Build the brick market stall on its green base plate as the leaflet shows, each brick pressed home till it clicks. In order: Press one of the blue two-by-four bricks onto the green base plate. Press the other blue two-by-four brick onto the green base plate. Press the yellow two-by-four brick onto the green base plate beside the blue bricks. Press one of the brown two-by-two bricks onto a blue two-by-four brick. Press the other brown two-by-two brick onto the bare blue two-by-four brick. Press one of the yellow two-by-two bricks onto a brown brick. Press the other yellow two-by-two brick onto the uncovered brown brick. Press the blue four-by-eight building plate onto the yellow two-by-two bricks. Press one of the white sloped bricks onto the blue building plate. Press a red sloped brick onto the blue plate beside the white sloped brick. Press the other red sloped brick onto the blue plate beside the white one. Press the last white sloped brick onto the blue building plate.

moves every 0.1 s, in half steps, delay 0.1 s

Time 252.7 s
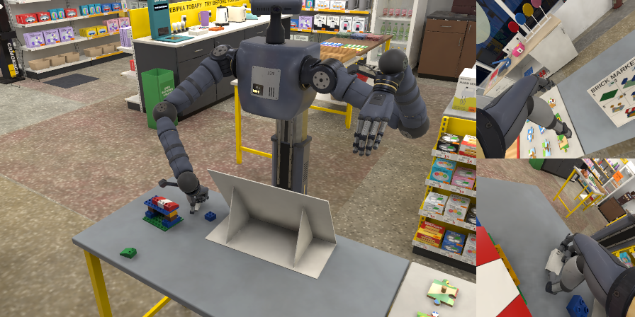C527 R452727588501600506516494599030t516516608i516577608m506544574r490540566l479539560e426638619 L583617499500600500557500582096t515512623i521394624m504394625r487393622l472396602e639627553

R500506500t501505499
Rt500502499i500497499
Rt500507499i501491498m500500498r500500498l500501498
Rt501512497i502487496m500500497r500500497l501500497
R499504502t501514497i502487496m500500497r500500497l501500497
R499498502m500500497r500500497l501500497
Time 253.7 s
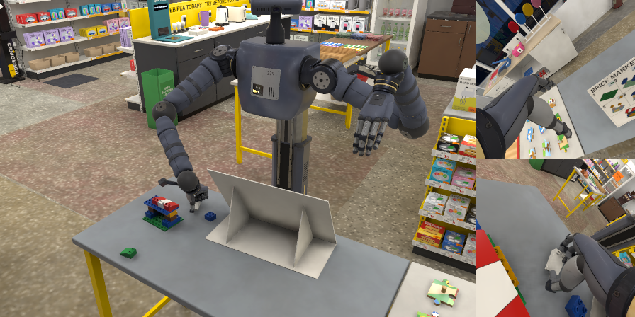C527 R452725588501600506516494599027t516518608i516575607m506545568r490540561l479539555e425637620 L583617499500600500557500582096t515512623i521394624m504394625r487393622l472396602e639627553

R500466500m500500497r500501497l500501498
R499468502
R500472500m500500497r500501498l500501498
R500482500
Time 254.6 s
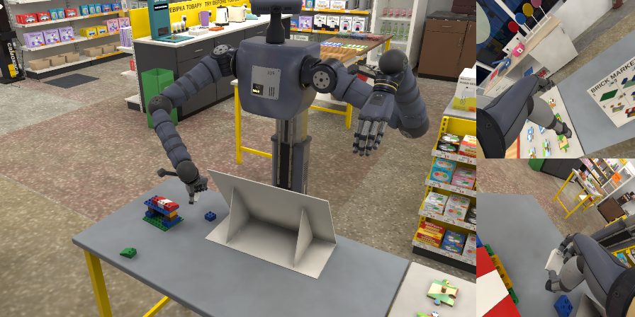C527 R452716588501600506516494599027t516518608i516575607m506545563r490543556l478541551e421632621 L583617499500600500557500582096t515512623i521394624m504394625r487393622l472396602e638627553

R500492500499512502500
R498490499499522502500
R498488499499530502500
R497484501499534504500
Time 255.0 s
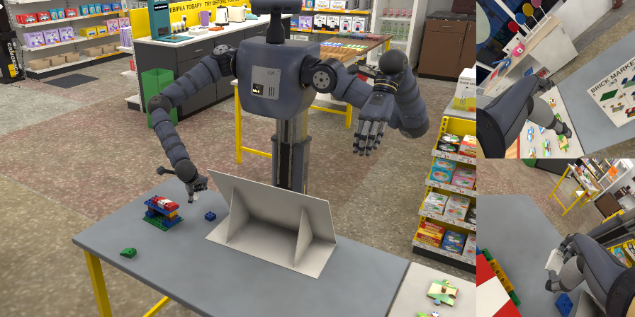C527 R452715588501600506524495597027t516518608i516575607m506545563r489543556l478541551e420632622 L583617499500600500557500582096t515512623i521394624m504394625r487393622l472396602e638627553

R496482501497536503500
R494484500497538503500
R492486499499538502500e481488525
R492484499497536501500
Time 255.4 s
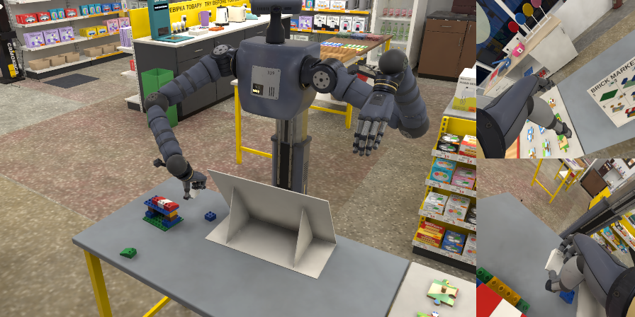C527 R451711588499600504549497587027t516518608i516575607m506545563r489543556l478541551e416631628 L583617499500600500557500582096t515512623i521394624m504394625r487393622l472396602e638627553

R492484499497536503500
R490486499497538503500
R488488498497538501500
R486488497497538501500
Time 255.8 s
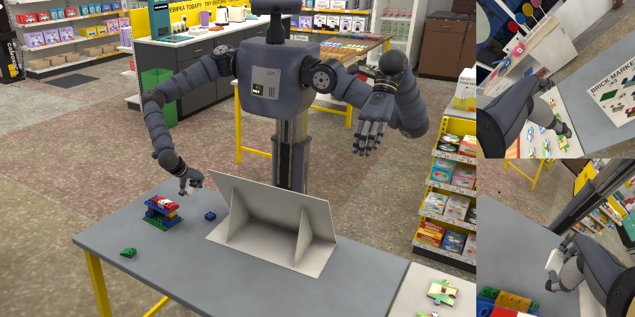C527 R449708588498600502571499571027t516518608i516575607m506545563r489543556l478541551e412629633 L583617499500600500557500582096t515512623i521394624m504394625r487393622l472396602e639627553

R488488498497536501500
R488488498497536501500
R486490497497536501500
R486490497497538501500
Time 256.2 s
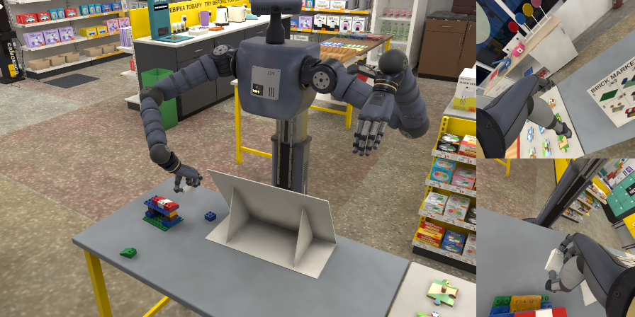C527 R446706587498600501587501549027t516518608i516575607m506545563r489543556l478541551e409628641 L583617499500600500557500582096t515512623i521394624m504394625r487393622l472396602e639627553

R486492497497538501500e488488534
R484492499496536501500
R484492499495536502500
R484492497497538501500
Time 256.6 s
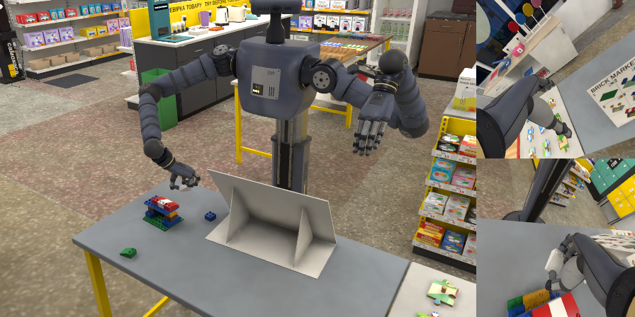C527 R443704586497600500597503523027t516518608i516575607m506545563r489543556l478541551e407626648 L583617499500600500557500582096t515512623i521394624m504394625r487393622l472396602e638627553

R484494497497538501500
R484494497496536501500
R484494499496536501500t501515494i502489498
R484494499496536501500
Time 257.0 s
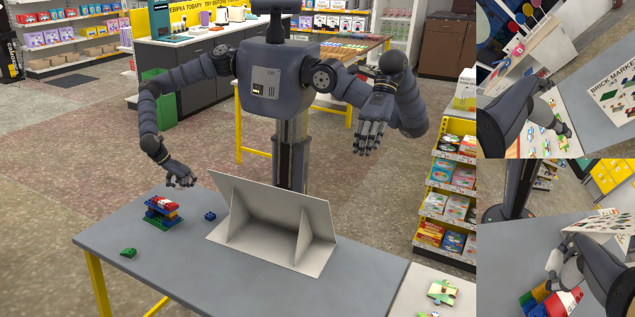C527 R440703586496600499600504499027t516518608i516575607m506545563r489543556l478541551e405625656 L583617499500600500557500582096t515512623i521394624m504394625r487393622l472396602e638627553

R484494497496538501500
R484494497496538501500e495486528
R484496497496536501500t500513494i501487496
R484496497496536501500
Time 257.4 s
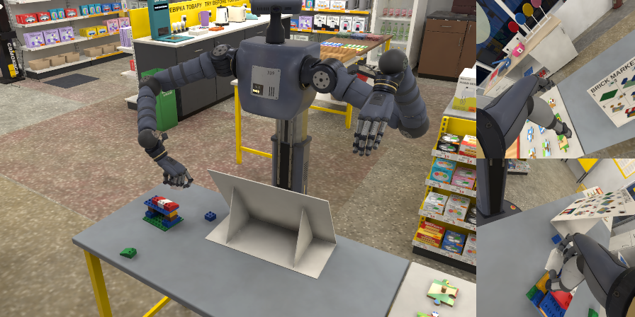C527 R436701585495600497595504468026t517519607i517576608m506545563r489543556l478541551e404623663 L583617499500600500557500582096t515512623i521394624m504394625r487393622l472396602e638627553

R484496499496536499500
R482496498496538499500
R484496497496538501500
R484496497496536501500
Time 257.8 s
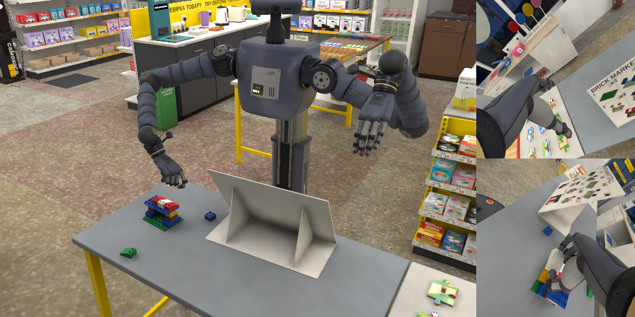C527 R433700584494600496583503444026t517520607i516577608m506545563r489543556l478541551e404621669 L583617499500600500557500582096t515512623i521394624m504394625r487393622l472396602e638627553

R484496497494536500500
R484498497494538500500
R484498499496538501500
R484498499496536499500
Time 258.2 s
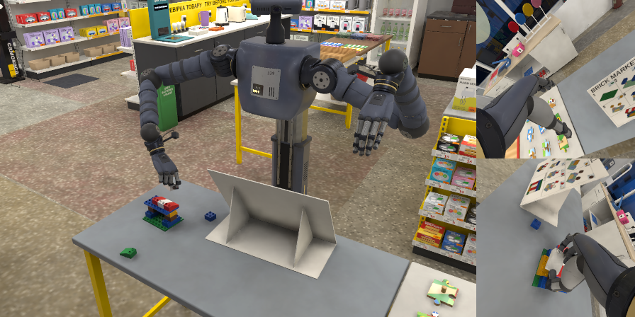C527 R429700583492600494564500423026t517520607i516577608m506545563r489543556l478541551e404619674 L583617499500600500557500582096t515512623i521394624m504394625r487393622l472396602e638627553

R482498498496536499500
R482498496494538498500
R484496497494538498500
R484498497494536498500
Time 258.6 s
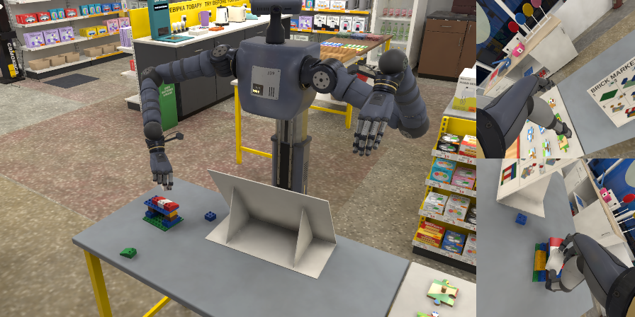C527 R425699583492599493541497409026t517520607i516577608m506545563r489543556l478541551e405619678 L583617499500600500557500582096t515512623i521394624m504394625r487393622l472396602e638627553

R482498496494536498500e505508510
R482500496496538499500
R484498497496538499500
R484500497494538498500
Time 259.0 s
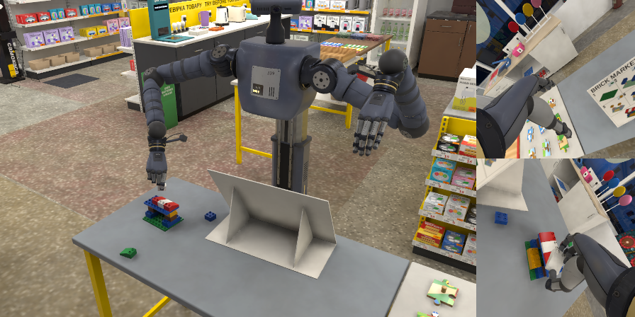C527 R422699582491599492516493401026t517520607i516577608m506545563r489543556l478541551e406621681 L583617499500600500557500582096t515512623i521394624m504394625r487393622l472396602e638627553

R482500498494538498500
R482502496494538498500
R482502496494538500500
R484504497492536497500
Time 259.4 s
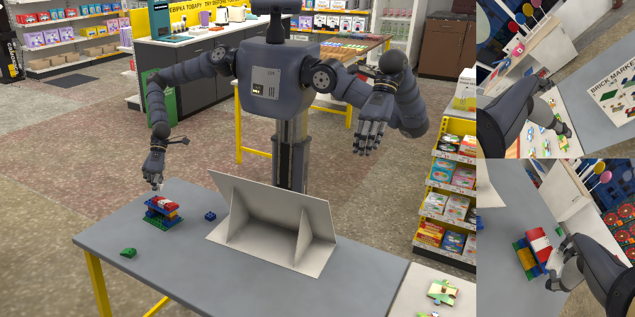C527 R418699581490599491491490401026t517520607i516577608m506545563r489543556l478541551e408626683 L583617499500600500557500582096t515512623i521394624m504394625r487393622l472396602e638627553

R484506497492536497500
R486508497494538498500
R490510499494538498500
R494510498494536498500
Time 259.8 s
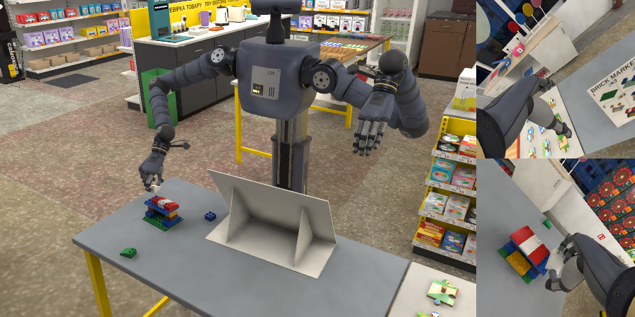C527 R415700580489599489461485409026t517520607i516577608m506545563r489543556l478541551e410631683 L583617499500600500557500582096t515512623i521394624m504394625r487393622l472396602e638627553

R498510499494532498500
R500508500496524499500e506518489
R500506500498518499500
R500502500
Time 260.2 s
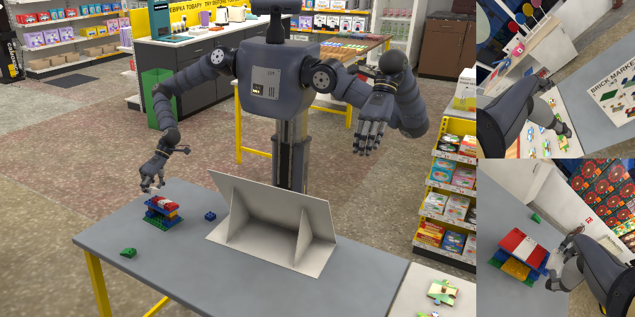C527 R414702580488598487443483420026t517520607i516577608m506545563r489543556l478541551e413637681 L583617499500600500557500582096t515512623i521394624m504394625r487393622l472396602e638627553

hold
R499500502500500500500
R500500500
R500502500
R503510499
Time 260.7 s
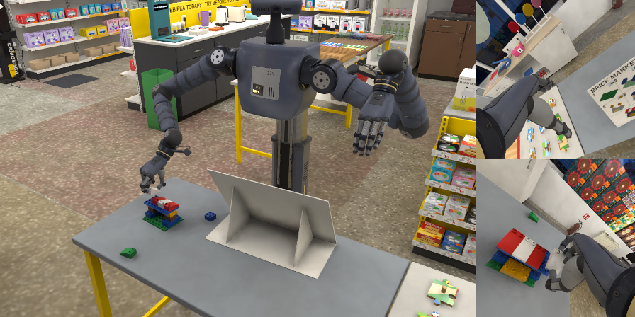C527 R414702580488598487438482423026t517520607i516577608m506545563r489543556l478541551e413638681 L583617499500600500557500582096t515512623i521394624m504394625r487393622l472396602e638627553

R505520498497498501500
R504524499
R500520500
R500514500
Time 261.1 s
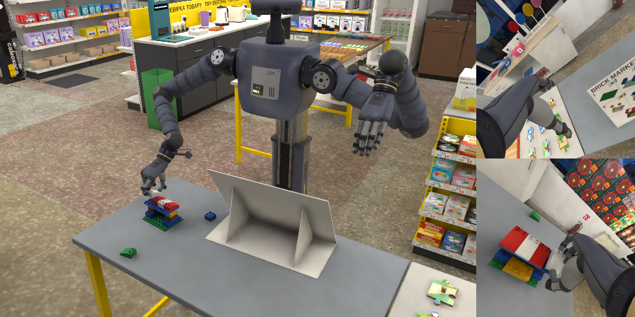C527 R414706580487598486439481423026t517520607i516577608m506545563r489543556l478541551e414640681 L583617499500600500557500582096t515512623i521394624m504394625r487393622l472396602e639627553

R501508498
R499504496
R501502492502502501500
R501504492508502494500
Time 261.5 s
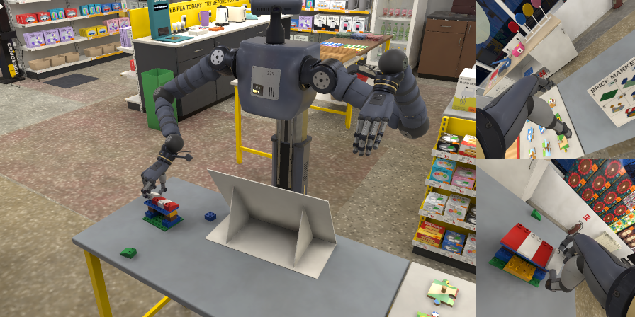C527 R414708579487598486439481423026t517520607i516577608m506545563r489543556l478541551e414641680 L583617499500600500557500582096t515512623i521394624m504394625r487393622l472396602e638627553

R500504494512500489500
R498506495515500488500
R497508497515500488500
hold
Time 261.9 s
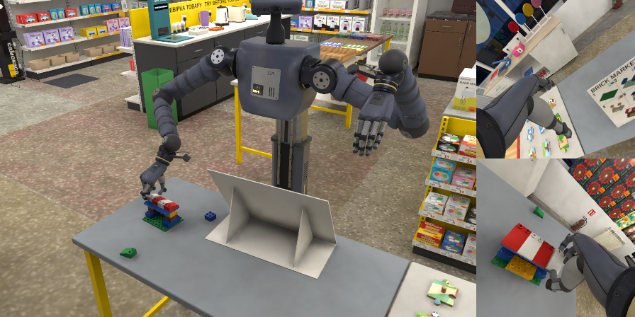C527 R415709578493600494438491422026t516520607i516577608m506545563r489543556l478541551e414641676 L583617499500600500557500582096t515512623i521394624m504394625r487393622l472396602e638627553

R498504499503500497500
R500504500
hold
R500506500
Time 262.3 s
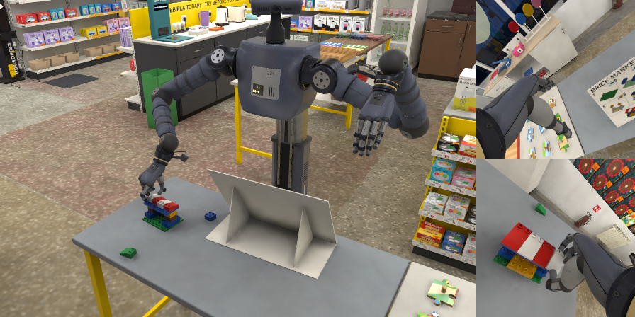C527 R414709578496600498437496422026t516520607i516577608m506544563r489543556l478541551e413640675 L583617499500600500557500582096t515512623i521394624m504394625r487393622l472396602e639627553

R500512500
R500518500
R499526502
R499534502
R500536500t501512497i502485496
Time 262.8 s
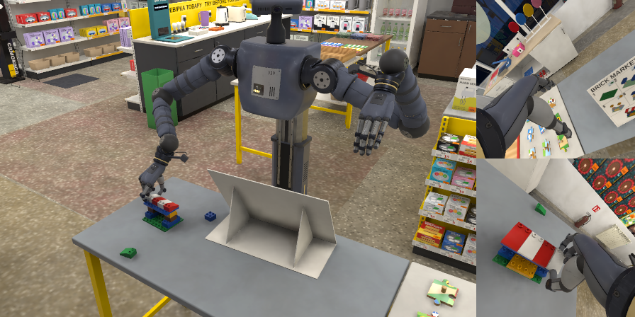C527 R414709578496600497437495422026t516520606i516577608m506545563r489543556l478541551e413641675 L584617500500600500557500582096t515512623i521394624m504394625r487393622l472396602e638627553

R499540502
hold
hold
hold
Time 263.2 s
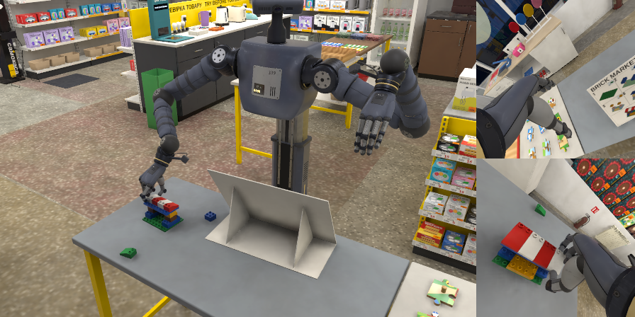C527 R414710578495600496437493422027t516519607i516576608m506544562r489543556l478541551e414641675 L584617500499600500557500582096t515512623i521394624m504394625r487393622l472396602e638627553

R501522504
R501508504t501510498i502490497e494490500
R501502504t500503499i500496499e494488500
R502500505t500499499i500501500e497494501
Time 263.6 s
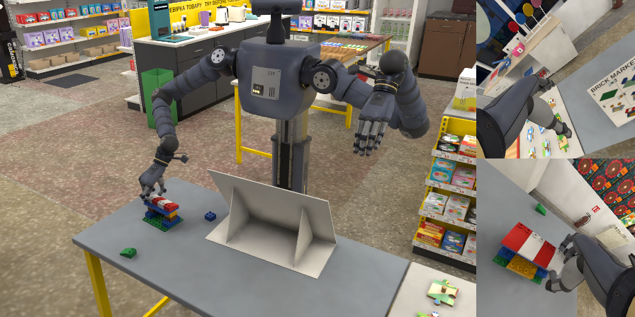C527 R414710578495600497437495422027t516518607i516576608m506544562r489543556l478541551e413641674 L584617499500600500557500582096t515512623i521394624m504394625r487393622l472396602e639627553

R504496506t499498500i500502500
R502494505t499496502i499503502
R499492502t499495504i499504504
R500490500t499497503
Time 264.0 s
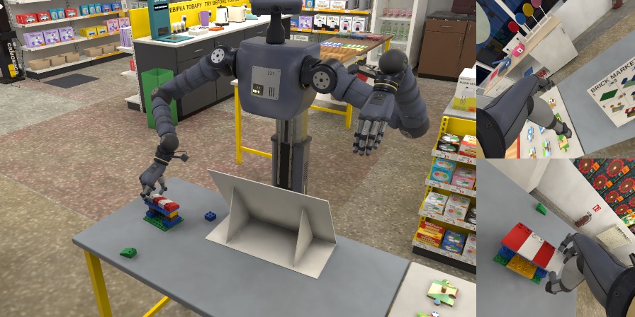C527 R415709579496600498437496422031t516516607i516578608m506545562r489543556l478541551e413640675 L583617499500600500557500582096t515512623i521394624m504394625r487393622l472396602e639627553

R498482499m500499505r500498504l501499504
R498474499m500498507r500499504l500499503
R498476499m500498507r500498506l501498505
R499486496m500500506r500500504l500499503
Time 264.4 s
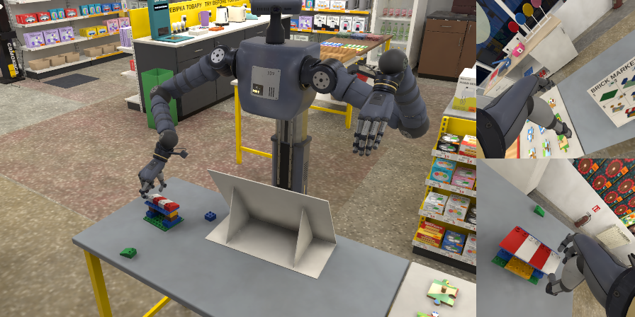C527 R415705579496600498437496422034t515513610i515581612m506543568r490542559l478540554e412638675 L583617499500600500557500582096t515512623i521394624m504394625r487393622l472396602e639627553

R486494480499500497500m500501504r500500503
R476500466499500496500m500501503r500500502l501500502
R480514472r500500502l501500502
R491526489r500500502
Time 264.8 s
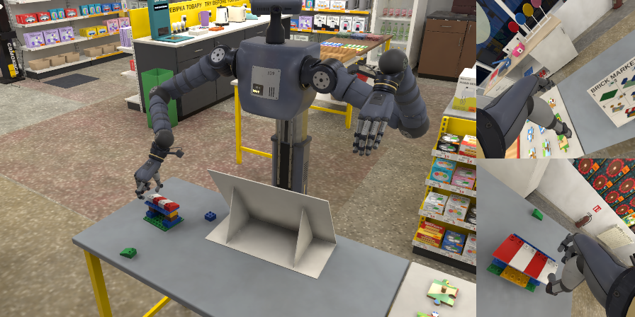C527 R412703575498600497437497422034t515513610i515581612m506543573r490541563l478539557e411638673 L583617499500600500557500582096t515512623i521394624m504394625r487393622l472396602e639627553

R500528500l500500502
R501526503t501500500r500499501
R499536504
R497542503r500499501
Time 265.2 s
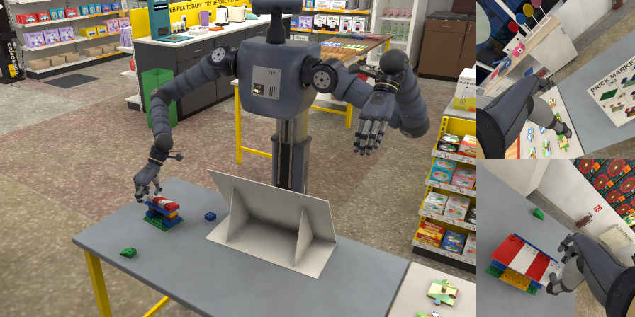C527 R411707573498600497437497422033t513515608i515581612m506543574r490541565l478539559e412640671 L584617500500600500557500582096t515512623i521394624m504394625r487393622l472396602e638627553

R496544501t503497503
R496548501
R493548502t504496504
Rt505495505
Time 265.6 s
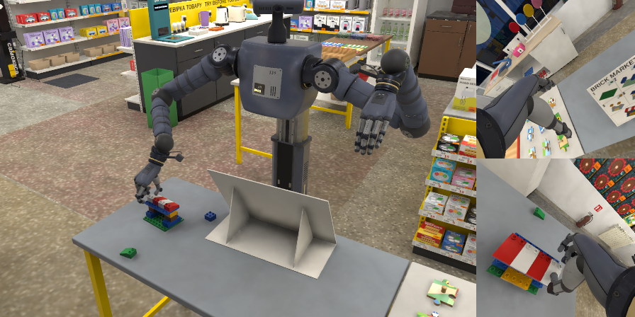C527 R412707573498600498437497422032t512516607i515581612m506543574r490540566l478539560e413640671 L585617500499600500557501582096t515512623i521394624m504394625r487393622l472396602e638627553

Rt506495505
Rt507494506
R493544502
R491530501t508494506
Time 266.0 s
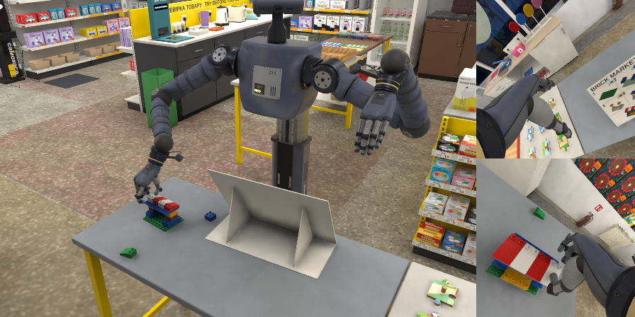C527 R412707573498600498438498422033t513514608i515581612m506543574r490540566l478539560e412640670 L585617500499600500557500582096t515512623i521394624m504394625r487393622l472396602e638627553

R487512500t508494506
R489498501t507495506
R497488501
R506474508e494484511
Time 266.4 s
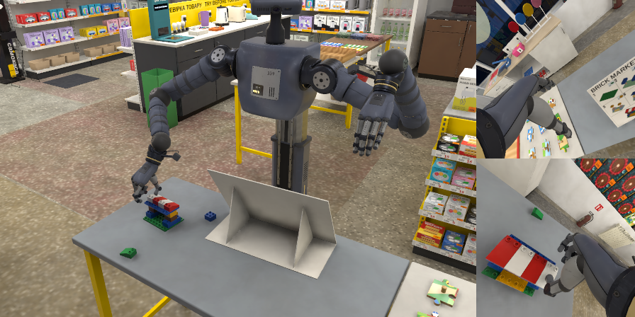C527 R410705573499600499437499422039t519509613i515581612m506543574r490540566l478539560e412639671 L583617499500600500557500582096t515512623i521394624m504394625r487393622l472396602e639627553

R510458514t498502499e490474516
R519444524t495504497
R527434532500500500500t495504497
R533426541503500499500
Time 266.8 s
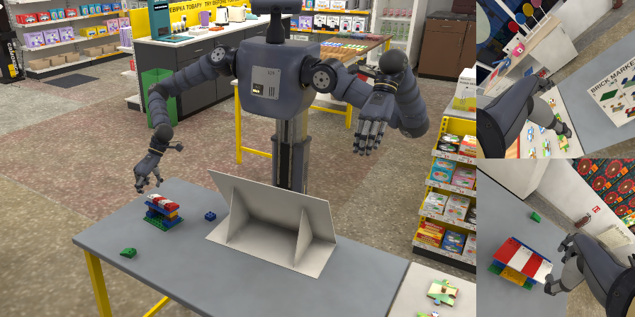C527 R413696576498600497437497422036t517511612i515581612m506543574r490540566l478539560e410635674 L583617499500600500557500582096t515512623i521394624m504394625r487393622l472396602e638627553

R536422544t499501499
R538426545503500497500
R536434544
R531446538
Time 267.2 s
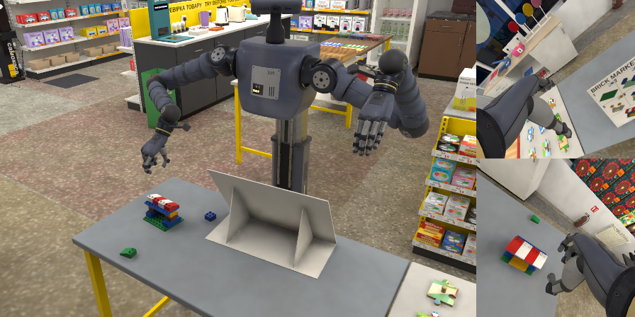C527 R420680586499600499437499422035t515513610i515581612m506543574r490540566l478539560e408627681 L583617499500600500557500582096t515512623i521394624m504394625r487393622l472396602e638627553

R527462532
R518486523503500499500
R510504514
hold
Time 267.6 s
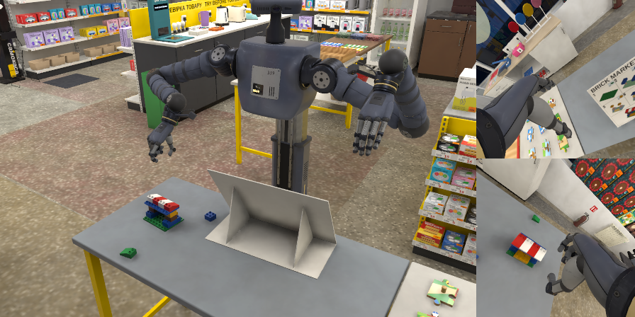C527 R425674592499600500437499422035t515513610i515581612m506543574r490540566l478539560e408622686 L583617499500600500557500582096t515512623i521394624m504394625r487393622l472396602e638627553

R502504501
hold
hold
hold
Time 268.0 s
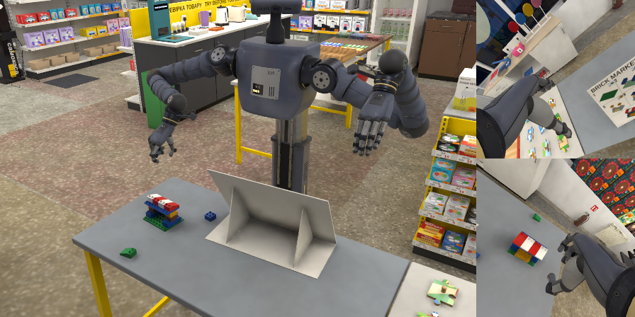C527 R426674592500600500437500422035t515513610i515581612m506543574r490540566l478539560e408623686 L583617499500600500557500582096t515512623i521394624m504394625r487393622l472396602e638627553

hold
hold
hold
hold
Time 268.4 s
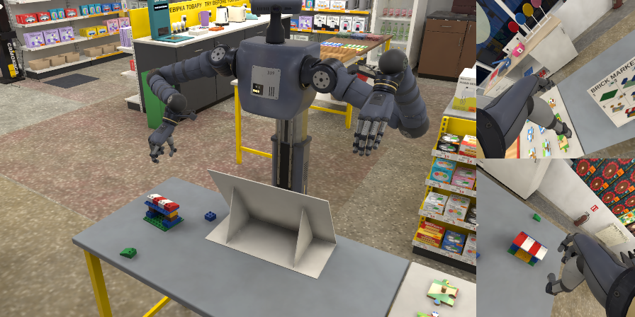C527 R426675592500600500437500422035t515513610i515581612m506543574r490540566l478539560e408623686 L583617499500600500557500582096t515512623i521394624m504394625r487393622l472396602e638627553

done
